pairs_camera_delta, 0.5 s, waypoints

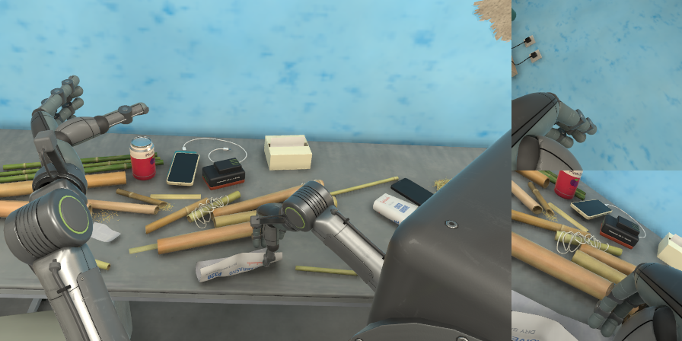R 17 184 1124, -17 83 53, -25 -56 79, 43, tips 17 26 148, 25 87 149, 5 87 149, -15 87 145, -33 89 130. L -233 -111 750, 51 -59 63, 86 33 -39, 114, tips 18 13 147, 25 -124 148, 5 -124 149, -15 -125 145, -33 -123 122. Camera 1641, 5 -82 -57

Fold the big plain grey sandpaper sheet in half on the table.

R: position x=-12 y=-15 z=-23 rotation rx=+0.0 ry=+1.0 rz=+0.8 grip=-1 thumb thumb_x=+1 thumb_y=+1 thumb_z=+0 index index_x=+0 index_y=-2 index_z=+0 middle middle_x=+0 middle_y=-1 middle_z=+0 ring ring_x=+0 ring_y=-1 ring_z=+0 little little_x=+0 little_y=-2 little_z=+0 | L: position x=+0 y=+0 z=+0 rotation rx=+0.1 ry=+0.0 rz=+0.0
